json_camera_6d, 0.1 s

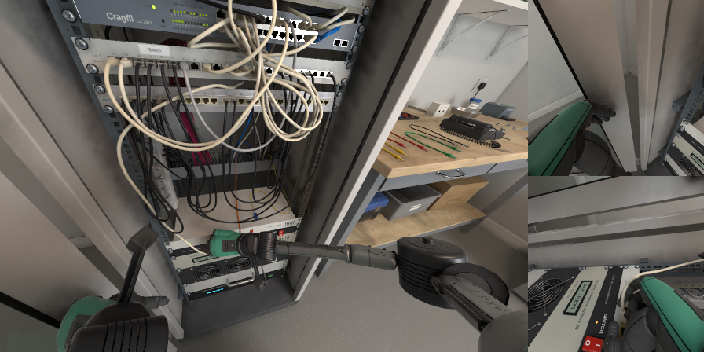R -155 234 609, -35 17 92, -94 0 -35, 12, tips 18 30 106, 16 71 109, 6 43 74, -10 40 66, -21 39 59. L -248 234 323, -8 46 88, 100 1 9, 96, tips 15 12 123, 21 -106 124, 4 -106 125, -13 -107 122, -28 -104 102. Camera 1169, 9 -80 -60
{"right": {"position": [-0.155, 0.234, 0.609], "rotation": [0.061, 0.986, -0.157, -0.936, 0.002, -0.353], "gripper": 0.012, "thumb": [0.018, 0.030, 0.106], "index": [0.016, 0.071, 0.109], "middle": [0.006, 0.043, 0.074], "ring": [-0.010, 0.040, 0.066], "little": [-0.021, 0.039, 0.059]}, "left": {"position": [-0.248, 0.234, 0.323], "rotation": [-0.032, -0.886, 0.463, 0.996, 0.009, 0.087], "gripper": 0.096, "thumb": [0.015, 0.012, 0.123], "index": [0.021, -0.106, 0.124], "middle": [0.004, -0.106, 0.125], "ring": [-0.013, -0.107, 0.122], "little": [-0.028, -0.104, 0.102]}}

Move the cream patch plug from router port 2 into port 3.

{"right": {"position": [-0.162, 0.225, 0.611], "rotation": [0.061, 0.986, -0.154, -0.935, 0.003, -0.354], "gripper": 0.011, "thumb": [0.018, 0.030, 0.106], "index": [0.017, 0.068, 0.108], "middle": [0.006, 0.044, 0.074], "ring": [-0.010, 0.040, 0.066], "little": [-0.021, 0.039, 0.059]}, "left": {"position": [-0.249, 0.234, 0.323], "rotation": [-0.032, -0.886, 0.463, 0.996, 0.009, 0.087], "gripper": 0.096, "thumb": [0.015, 0.012, 0.123], "index": [0.021, -0.106, 0.124], "middle": [0.004, -0.106, 0.125], "ring": [-0.013, -0.107, 0.122], "little": [-0.028, -0.104, 0.102]}}
